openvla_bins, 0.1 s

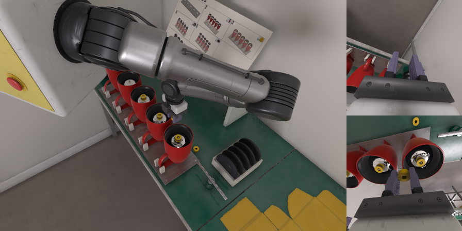R 5 2 861, 0 63 78, 58 63 -51, 25. L -588 -137 999, 0 63 78, -80 -47 38, 28. Base. Camera 1691, 0 -63 -78

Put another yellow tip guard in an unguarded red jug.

126 126 130 128 128 129 0 128 128 128 128 128 128 76 128 128 128
